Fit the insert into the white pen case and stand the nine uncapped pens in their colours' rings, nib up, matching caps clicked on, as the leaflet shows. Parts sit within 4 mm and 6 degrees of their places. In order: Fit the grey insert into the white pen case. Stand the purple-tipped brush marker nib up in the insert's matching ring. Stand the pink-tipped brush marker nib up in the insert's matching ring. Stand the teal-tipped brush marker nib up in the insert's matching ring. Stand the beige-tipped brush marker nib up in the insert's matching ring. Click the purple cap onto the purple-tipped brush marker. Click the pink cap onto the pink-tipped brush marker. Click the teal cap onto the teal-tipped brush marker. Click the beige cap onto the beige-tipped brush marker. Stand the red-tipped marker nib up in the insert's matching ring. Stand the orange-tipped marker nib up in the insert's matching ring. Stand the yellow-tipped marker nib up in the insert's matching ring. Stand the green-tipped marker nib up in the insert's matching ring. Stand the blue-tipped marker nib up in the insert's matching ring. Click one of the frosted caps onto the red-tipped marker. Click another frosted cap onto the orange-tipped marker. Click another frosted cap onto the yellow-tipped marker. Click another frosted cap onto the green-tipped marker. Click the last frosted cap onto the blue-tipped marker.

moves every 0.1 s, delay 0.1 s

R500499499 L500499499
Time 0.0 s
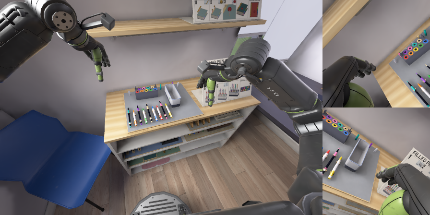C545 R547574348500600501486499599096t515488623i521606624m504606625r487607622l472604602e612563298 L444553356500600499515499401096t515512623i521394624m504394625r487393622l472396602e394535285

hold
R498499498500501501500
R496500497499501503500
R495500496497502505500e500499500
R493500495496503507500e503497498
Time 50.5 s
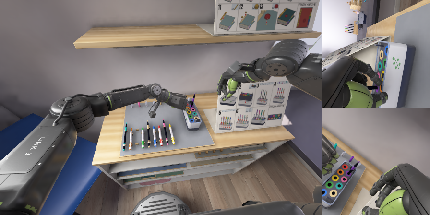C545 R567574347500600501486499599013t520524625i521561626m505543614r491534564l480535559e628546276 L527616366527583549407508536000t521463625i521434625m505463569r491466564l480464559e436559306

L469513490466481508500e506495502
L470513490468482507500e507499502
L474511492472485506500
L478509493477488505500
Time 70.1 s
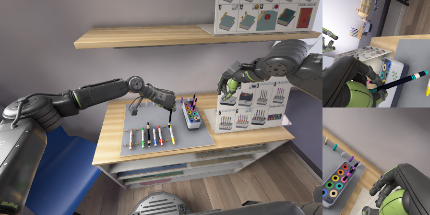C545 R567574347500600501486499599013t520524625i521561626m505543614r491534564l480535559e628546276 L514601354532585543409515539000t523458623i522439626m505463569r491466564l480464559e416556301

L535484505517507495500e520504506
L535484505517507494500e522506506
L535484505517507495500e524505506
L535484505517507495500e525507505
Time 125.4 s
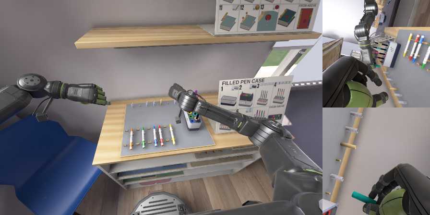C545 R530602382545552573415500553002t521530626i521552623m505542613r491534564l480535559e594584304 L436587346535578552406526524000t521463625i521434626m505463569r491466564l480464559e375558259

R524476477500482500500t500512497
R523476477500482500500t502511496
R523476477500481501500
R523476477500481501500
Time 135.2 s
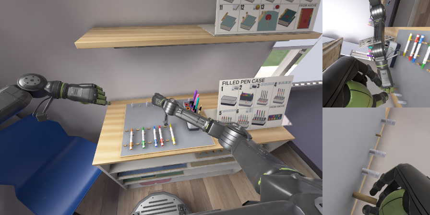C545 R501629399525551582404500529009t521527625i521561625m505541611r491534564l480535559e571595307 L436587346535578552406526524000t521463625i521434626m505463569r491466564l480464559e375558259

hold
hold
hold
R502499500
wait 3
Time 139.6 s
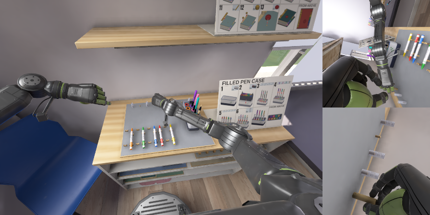C545 R501629398525551582404500529004t521531625i521555622m505543614r491534564l480535559e571595307 L436587346535578552406526524000t521463625i521434626m505463569r491466564l480464559e375558259

Rt499506498i500492496
Rt499508498
Rt499508497m500501502
Rt501509497m500499501
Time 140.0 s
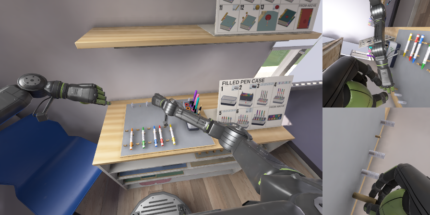C545 R501629398525551582404500529002t520531625i522553621m505544613r491534564l480535559e571595307 L436587346535578552406526524000t521463625i521434626m505463569r491466564l480464559e375558259

Rt502509497m500498501
hold
hold
Rt502493500i500506501m500503501
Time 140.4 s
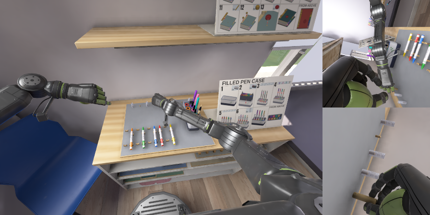C545 R501629398525551582404500529000t521532625i522553621m505541613r491534564l480535559e571595307 L436587346535578552406526524000t521463625i521434626m505463569r491466564l480464559e375558259

Rt503490500i499506502m500505502
Rt504489500i499507502
Rt501497500i500506501m500505502
Rt499503500i501502500m500503502
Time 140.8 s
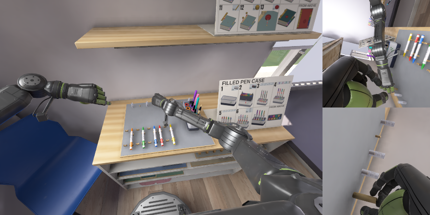C545 R501629398525551582404500529016t524522625i521560623m505544614r491534564l480535559e571595307 L436587346535578552406526524000t521463625i521434626m505463569r491466564l480464559e375558259

Rt498505500i501499500m500501502
Rt498504500m500498501
Rm500496500
Rm500496499
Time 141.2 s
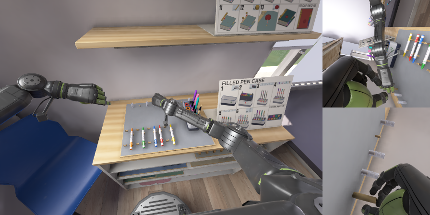C545 R501629398525551582404500529010t522527625i523560623m505543614r491534564l480535559e571595307 L436587346535578552406526524000t521463625i521434626m505463569r491466564l480464559e375558259

Rm500497499
Rm500499500
Rm500503501
Rm500504501
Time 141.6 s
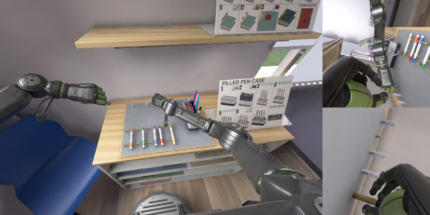C545 R501629398525551582404500529008t522527625i523560623m505540613r491534564l480535559e571595307 L436587346535578552406526524000t521463625i521434626m505463569r491466564l480464559e375558259

Rm500504500
Rm500504501
Rm500504502
Rm500504503
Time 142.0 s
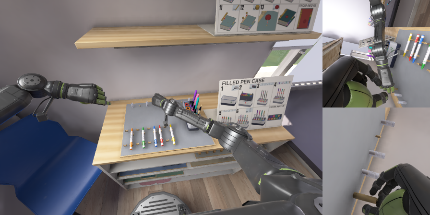C545 R501629398525551582404500529010t522527625i523560623m505543613r491534564l480535559e571595307 L436587346535578552406526524000t521463625i521434626m505463569r491466564l480464559e375558259

R500499497m500502503
Rm500499501
Rm500496500
Rm500496499
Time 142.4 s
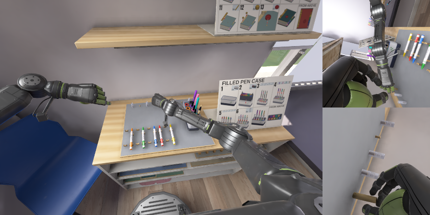C545 R501629397525551582404500529010t522527625i523560623m505544614r491534564l480535559e572596307 L436587346535578552406526524000t521463625i521434626m505463569r491466564l480464559e375558259

Rm500496499
Rt499502500i499496500m500499499
R501500499t499506500i499492497m500501499
Ri499492497m500503500
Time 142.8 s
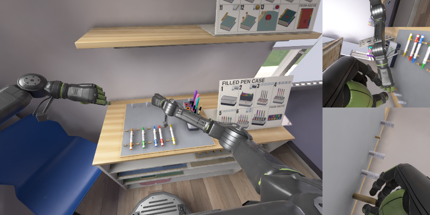C545 R501629397525551582404500529006t521528625i522558623m505541614r491534564l480535559e572596306 L436587346535578552406526524000t521463625i521434626m505463569r491466564l480464559e375558259

Ri499492496m500504500
Rt499504500i499492496m500505501
Rt499505499m500504502
Rt499507499m500504504
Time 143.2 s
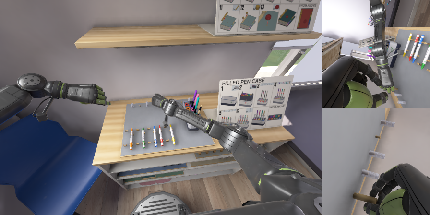C545 R501629397525551582404500529002t520532625i522555621m505543613r491534564l480535559e572596306 L436587346535578552406526524000t521463625i521434626m505463569r491466564l480464559e375558259

Rt500506499m500502503
Rt502506499m500501502
Rt502505499m500500502
hold
hold
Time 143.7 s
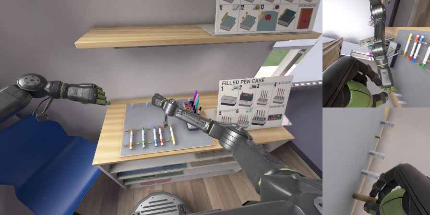C545 R501629397525551582404500529002t520532626i522554621m505543614r491534564l480535559e572596307 L436587346535578552406526524000t521463625i521434626m505463569r491466564l480464559e375558259

hold
R501488498
R503475497e509486507
R511466491500498500500t499502499m500501499e522483505
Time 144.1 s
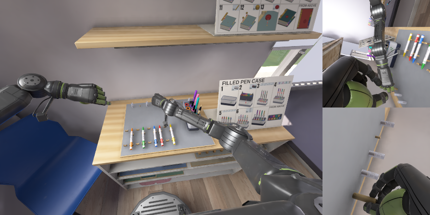C545 R501628397525552582404500529002t521532626i521554620m505542615r491534564l480535559e572595307 L436587346535578552406526524000t521463625i521434626m505463569r491466564l480464559e375558259

R521467482500496500500t498503498e534484499
R529469475500494500500t497504497m500502499
R533471472500493501500t498506497
R534473470500493500500t500509498
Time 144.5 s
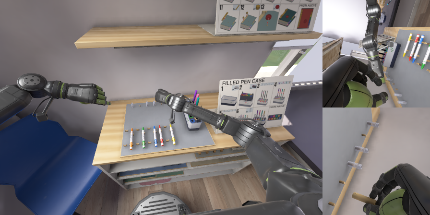C545 R508615391520551583403500524003t520530625i521552619m505543613r491534564l480535559e586588307 L437587346535578552406526524000t521463625i521434626m505463569r491466564l480464559e375558259

R534472470500493500500t502511498m500500502
R534472470500493500500
R534472471500493500500
R534473471500493500500t503509498m500499500
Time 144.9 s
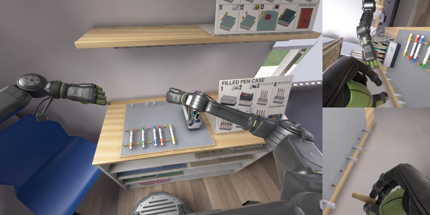C545 R521603378511552585401500513002t521531625i521552620m505544614r491534564l480535559e605579299 L436587346535578552406526524000t521463625i521434626m505463569r491466564l480464559e375558259

R534472470500493501500m500498499
R534472470500493501500t503509498
R534472471500493500500m500500499
R534472471500493500500t500508498m500501500
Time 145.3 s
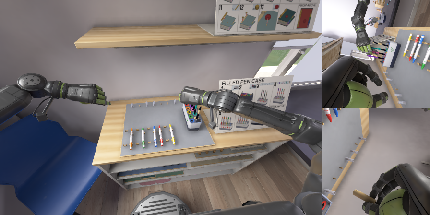C545 R535592366502552586400500503001t523532625i521553620m505542614r491534564l480535559e622565286 L436587346535578552406526524000t521463625i521434626m505463569r491466564l480464559e375558259

R533473472500493500500t498508498
R529481476500494500500
R522489482501496500500
R512495490
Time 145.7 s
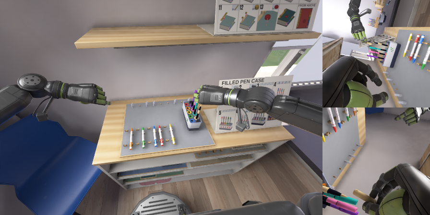C545 R548583354494552585400500493001t523532625i521553620m505543614r491534564l480535559e632553268 L436587346535578552406526524000t521463625i521434626m505463569r491466564l480464559e375558260

R504498497500499500500
hold
hold
hold
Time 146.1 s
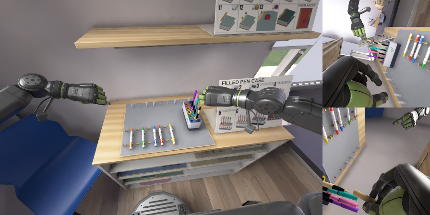C545 R551582352492552585400500491001t522532625i521553620m505543614r491534564l480535559e633551264 L436587346535578552406526524000t521463625i521434626m505463569r491466564l480464559e375558260

R499500500501500496500
R497501501501500492500
R496502502501500490500
R496502502500500490500
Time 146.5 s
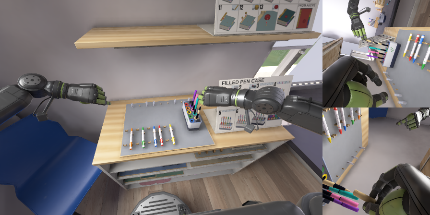C545 R551582353495551586401506491001t522532625i521553620m505543614r491534564l480535559e632551266 L436587346535578552406526524000t521463625i521434626m505463569r491466564l480464559e375558260

R498503500500500494500
R499503499
R500504498
R500504498
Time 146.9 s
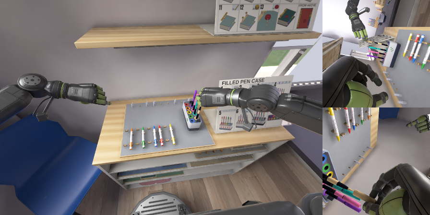C545 R550584353500551586402515491001t522532625i521553620m505543614r491534564l480535559e631553269 L436587346535578552406526524000t521463625i521434626m505463569r491466564l480464559e375558260

R500504499
R500504500
R500503499
hold
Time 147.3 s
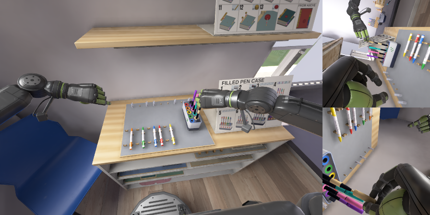C545 R550586353500551586401515491001t522532625i521553620m505543614r491534564l480535559e631553269 L436587346535578552406526524000t521463625i521434626m505463569r491466564l480464559e375558260

hold
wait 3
R499499499
hold
hold
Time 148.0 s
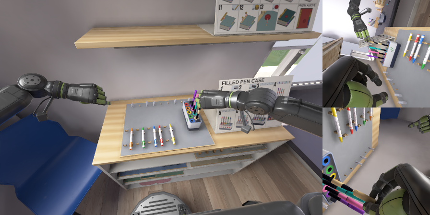C545 R550586353500551586401514491001t522532625i521553620m505543614r491534564l480535559e631553269 L436587346535578552406526524000t521463625i521434626m505463569r491466564l480464559e375558260

hold
R500507499
R500515500
R500518500
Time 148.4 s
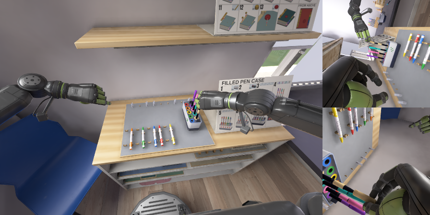C545 R550589353500552586401515491001t522532625i521553620m505543614r491534564l480535559e631553269 L436587346535578552406526524000t521463625i521434626m505463569r491466564l480464559e375558260

R500516500
R500513500
R500511500t501508498
R501515500t502509498m500501501
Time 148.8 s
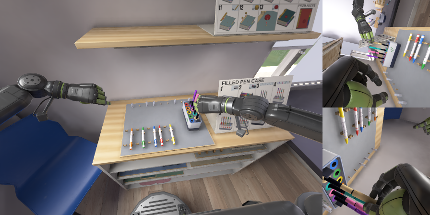C545 R550594354499550587401514491002t521531625i521552619m505542613r491534564l480535559e631555270 L436587346535578552406526524000t521463625i521434626m505463569r491466564l480464559e375558260

R502517501i500496498
R503519500m500502502
R503521500t502510498
Ri499497499
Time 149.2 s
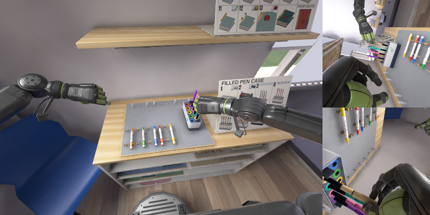C545 R549595355499548588402515491000t522529626i521549618m505539609r491534564l480535559e631556271 L436587347535578552406526524000t521463625i521434626m505463569r491466564l480464559e376558261

R504518500i499496498
R504512500t501511498i499496498
R504506499t500511498i500496498
R503502499i500495497
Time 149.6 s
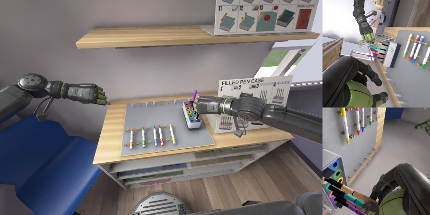C545 R549595355499550587402515491000t523529626i520548617m505537607r491534564l480535559e631556272 L436587347535578552406526524000t521463625i521434626m505463569r491466564l480464559e376558261

R502500500t499511497
R502499499
Rt498510498m500503503
hold
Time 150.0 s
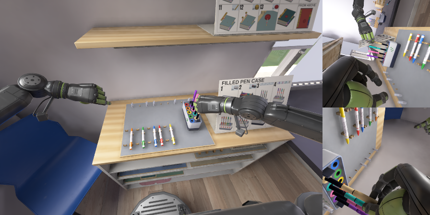C545 R549594354499551586402515491000t523530625i521549618m505539609r491534564l480535559e631555270 L436587346535578552406526524000t521463625i521434626m505463569r491466564l480464559e375558260

hold
Rt498493499i500507503m500500501
Rt498495498i500508503
Rt498495498i499508503
Rt499495500i500507502m500501500
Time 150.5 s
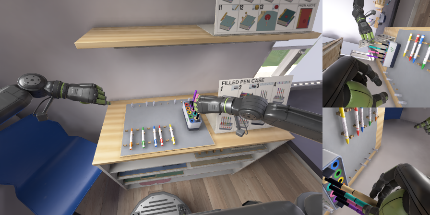C545 R550594354499551586401514491006t521526624i521555621m505538609r491534564l480535559e631555270 L436587346535578552406526524000t521463625i521434626m505463569r491466564l480464559e375558260

Rt500498501i501506501m500501500
hold
R500500499t501501501
hold
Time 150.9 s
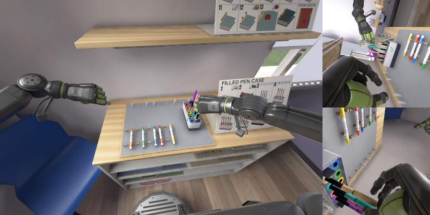C545 R550594354499551586401514491012t521523625i522562622m505538608r491534564l480535559e631555270 L436587346535578552406526524000t521463625i521434626m505463569r491466564l480464559e375558260

hold
hold
R501490493 L514507500494499502500
R502479488500501500500 L529516502487497504500
R507469497499503502500t500501500i500498501 L540523503483496506500
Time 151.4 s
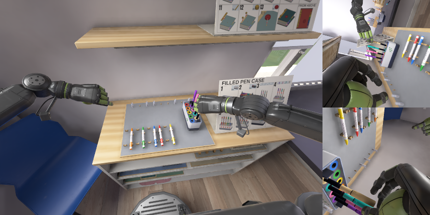C545 R550592353500551586402515491012t521524626i522562622m505539609r491534564l480535559e631555270 L440589347533582547406526521000t521463625i521434626m505463569r491466564l480464559e376558261

R511466511498506504500t499502499i499496500 L544526504480495507500e522497536
R515464524497508505500i499496500 L547528505479495507500e527495539
R516465531497508506500t499502499i499496500 L548528505479495506500e532496540
R517465534497508506500t499501500 L547529504479495506500
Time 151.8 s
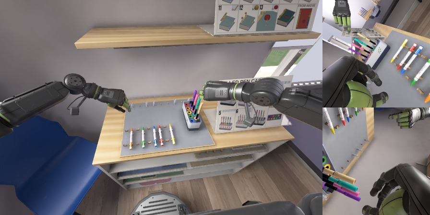C545 R555578359504555584400509500008t521526625i521559622m505539609r491534564l480535559e631552269 L458602348522595523403521508000t521463625i521434626m505463569r491466564l480464559e385557276

R516466533497508506500i500499501 L546528503480495507500
R513471527498507505500i500501501 L546529503480495507500
R509478519499505503500 L546529504479494507500
R504487509500503501500i500502501 L545528504480495506500e558508530
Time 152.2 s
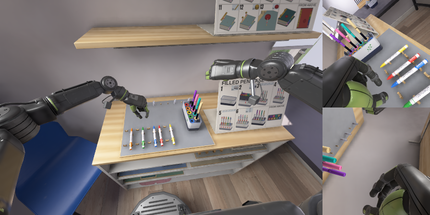C545 R561566372508559581400501510007t520527625i521558623m505539609r491534564l480535559e628553277 L478615349512599493401512495000t521463625i521434626m505463569r491466564l480464559e402558293

R501495502e500496502 L542527503482495506500
L535522502485496505500
Ri500501501 L527517501488497504500
R498499498500500500500i500501501 L514509501494498502500
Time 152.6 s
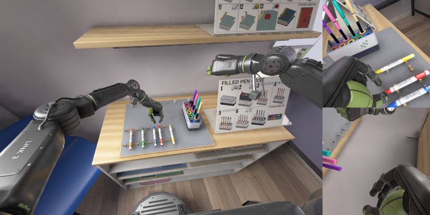C545 R562564373509559580401500512008t520527625i521559624m505539609r491534564l480535559e627551278 L494625350506594468401502487000t521463625i521434626m505463569r491466564l480464559e426563303

Ri500501501
L498499499
L498499498500500500500
L499499499
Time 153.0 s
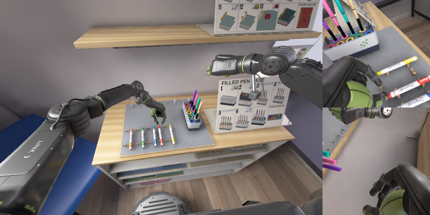C545 R562564373509559580401500512009t520527625i521561626m505539609r491534564l480535559e627551278 L497627350505593465401500485000t521463625i521434626m505463569r491466564l480464559e433565304

hold
hold
hold
hold
L498498499
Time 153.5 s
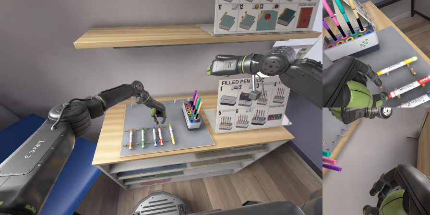C545 R562564373509559580401500512009t520527625i521561626m505539609r491534564l480535559e627551278 L497627350505593464401500485000t521463625i521434626m505463569r491466564l480464559e433565304

R498499499 L497498499
L497499499
hold
R498498498
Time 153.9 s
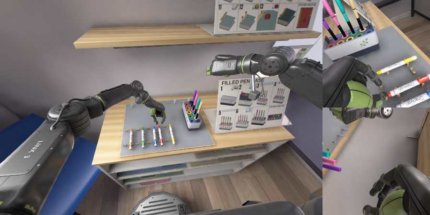C545 R561564373509559580401500512009t520527625i521561626m505539609r491534564l480535559e627551278 L496627350505593464401500485000t521463625i521434626m505463569r491466564l480464559e433565304

hold
Lt500505500i500503500
hold
R499499499 Lt500505500
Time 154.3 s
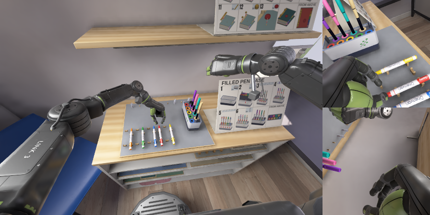C545 R561564373509559580401500512009t520527625i521561626m505539609r491534564l480535559e627551278 L496627350505593464401500485001t521465625i521435626m505463569r491466564l480464559e433565304

Lt500503500
hold
hold
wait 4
L501505490497500499500
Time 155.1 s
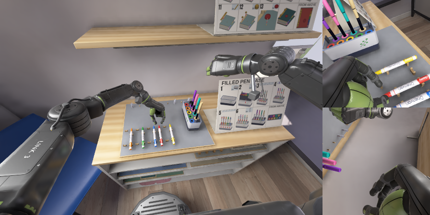C545 R561564373509559580401500512009t520527625i521561626m505539609r491534564l480535559e627551278 L496627350505593464401500485005t521469625i521437626m505463569r491466564l480464559e433565304

L502512482493500499500
L502517480492499499500
L502516481493499499500
L501514486
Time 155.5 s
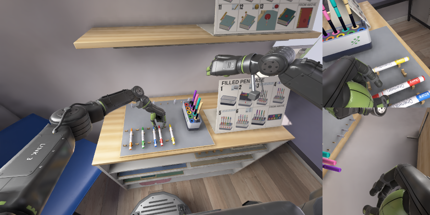C545 R561564373509559580401500512009t520527625i521561626m505539609r491534564l480535559e627551278 L497633344506590456401500485005t521469625i521437626m505463569r491466564l480464559e432569303

L500511491498500499500
L500506495
L500502497500500500500
L499499499t500501500
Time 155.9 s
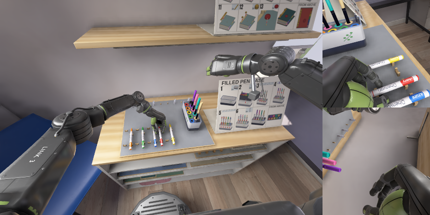C545 R561564373509559580401500512009t520527625i521561626m505539609r491534564l480535559e627551279 L498637341507588453401500485004t522469625i521437626m505463569r491466564l480464559e432572302

Lt501502500
Lt501503500
Lt501504500
L499499499
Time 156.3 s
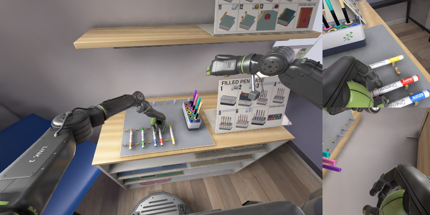C545 R561564373509559580401500512009t520527625i521561626m505539609r491534564l480535559e627551278 L498637341507588454401500485004t523469624i521437626m505463569r491466564l480464559e431572302

Lt501504501
hold
Lt502504501i501506498
Lt502495500
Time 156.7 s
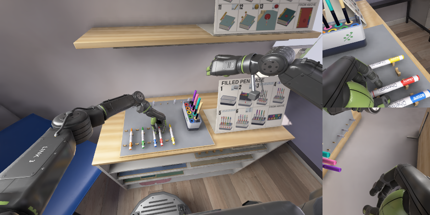C545 R561564373509559580401500512009t520527625i521561626m505539609r491534564l480535559e627551278 L498637341507588454401500485005t524470625i521437626m505463569r491466564l480464559e432572302

Lt500490498i500506498
Lt498490498i500506498
Lt496494499
Lt496495499i500506498
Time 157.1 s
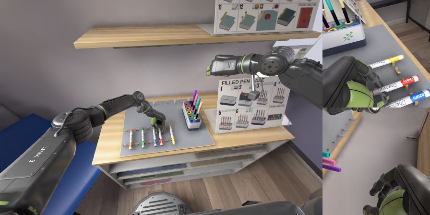C545 R561564373509559580401500512009t520527625i521561626m505539609r491534564l480535559e627551279 L498637341507588454401500485000t524464624i522441624m505463569r491466564l480464559e432572302

Lt497495499
Lt500495499
Lt502495499
Lt503495498i499506498
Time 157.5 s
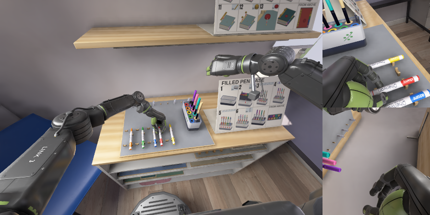C545 R561564373509559580401500512009t520527625i521561626m505539609r491534564l480535559e627551279 L498637341507588454401500485000t523464624i522441624m505463569r491466564l480464559e432572302

Lt503495498
hold
hold
hold
